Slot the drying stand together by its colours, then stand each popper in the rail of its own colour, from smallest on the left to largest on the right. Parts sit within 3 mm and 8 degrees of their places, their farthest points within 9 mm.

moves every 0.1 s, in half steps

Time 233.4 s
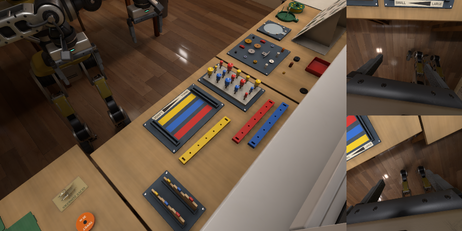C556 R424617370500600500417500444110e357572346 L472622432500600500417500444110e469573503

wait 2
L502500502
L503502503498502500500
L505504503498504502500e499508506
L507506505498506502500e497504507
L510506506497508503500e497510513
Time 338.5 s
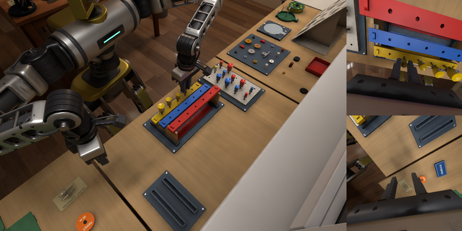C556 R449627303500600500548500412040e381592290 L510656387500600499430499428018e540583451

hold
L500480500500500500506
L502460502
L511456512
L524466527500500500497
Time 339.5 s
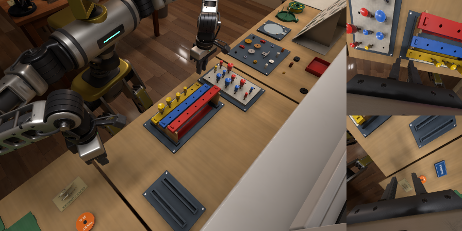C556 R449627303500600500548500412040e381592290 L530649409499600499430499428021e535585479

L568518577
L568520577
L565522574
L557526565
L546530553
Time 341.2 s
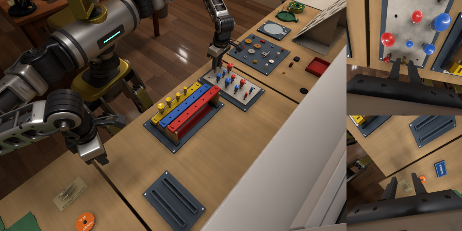C556 R449627303500600500548500412040e381592290 L549666431500600500430500428021e525596498

hold
hold
L500498500500500500487
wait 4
L500500500500500500496
hold
hold
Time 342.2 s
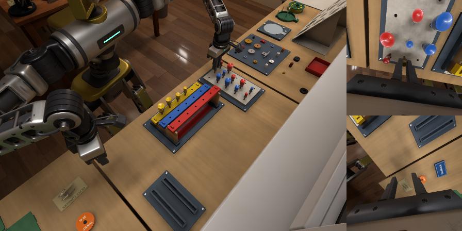C556 R449627303500600500548500412040e381592290 L549667431500600500430500428011e525596498

L500482500
L500464498e497488503
L494452493e500484498
L486450483
L467454462
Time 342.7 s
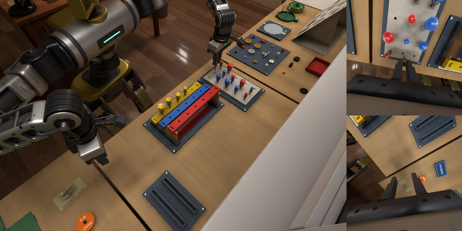C556 R449627303500600500548500412040e381592290 L547657430500600500430500428011e525593498

L448462442
L440470429
L437474426
L435478426e532466430
L435482426e529466424
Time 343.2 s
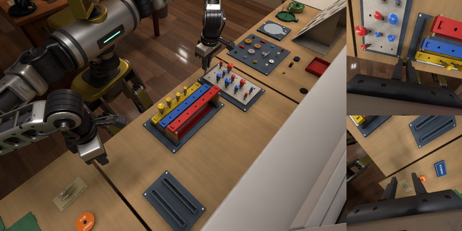C556 R449627303500600500548500412040e381592290 L531649411501600501430501428011e534586482

L437486428e525474419
L443492435e520480422
L459504452e512484442
L478516472
L491524488
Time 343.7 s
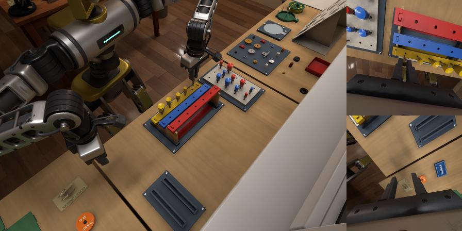C556 R449627303500600500548500412040e381592290 L519648396500600501430501428011e538581464

L497526497
L500516500
hold
hold
L500502502
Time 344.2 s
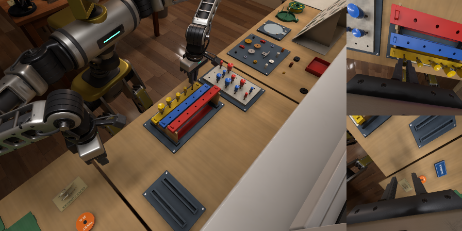C556 R449627303500600500548500412040e381592290 L518652395500600500430500428011e539583463

L500504502
L498506500
L500508500
L500510500
L500510500
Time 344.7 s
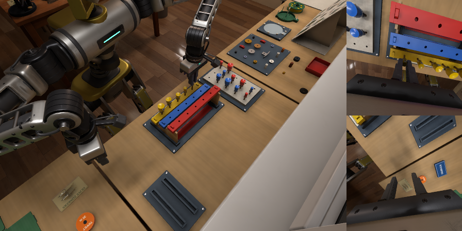C556 R449627303500600500548500412040e381592290 L518654396500600500430500428011e539584463

L500510500
L500510500
L500510500
L500506500
hold
hold
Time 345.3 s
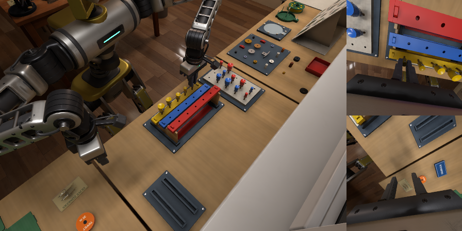C556 R449627303500600500548500412040e381592290 L518656396500600500430500428011e539585463

L500500500498500500510
L500500500498500500504
L500500500500500500500
hold
hold
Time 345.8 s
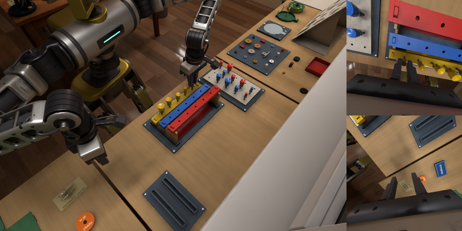C556 R449627303500600500548500412040e381592290 L518656396500600500430500428015e539585463

hold
hold
hold
L500482500500500500506
L502464502
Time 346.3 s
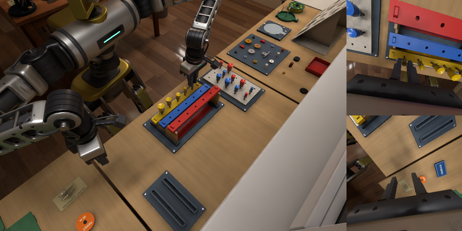C556 R449627303500600500548500412040e381592290 L518655396500600500430500428020e539584463

L511458504
L526462507500500500515
L556478512
L582494519
L595506524e493508534
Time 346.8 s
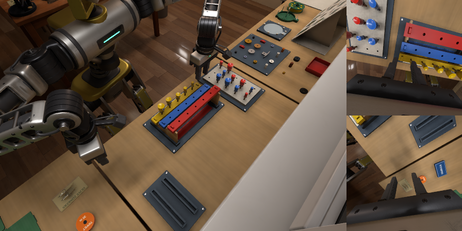C556 R449627303500600500548500412040e381592290 L527647398500600499430500428036e537583470

L597514524
L595516522
L591520523
L580524519
L563530515
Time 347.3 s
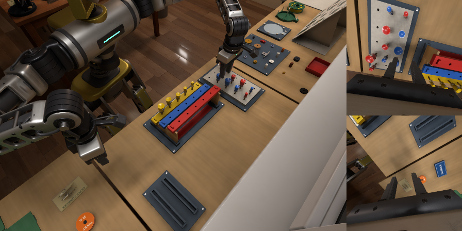C556 R449627303500600500548500412040e381592290 L555652405500600500430499428036e537587474

L533532509
L511530502
L500520500
hold
hold
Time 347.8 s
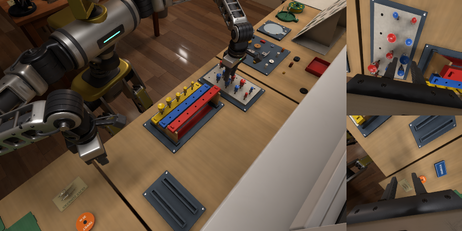C556 R449627303500600500548500412040e381592290 L559658406500600500430500428036e537590474

hold
L500512498
L500522498
L500528500
L500524500e503504493
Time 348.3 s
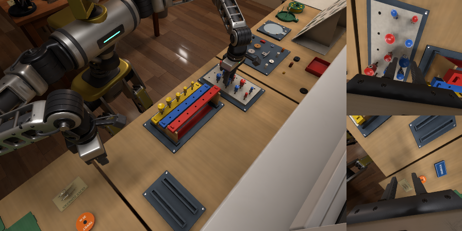C556 R449627303500600500548500412040e381592290 L559663406500600500430500428036e538591473

L500516500e501498496
hold
hold
hold
L500500500500500500485
hold
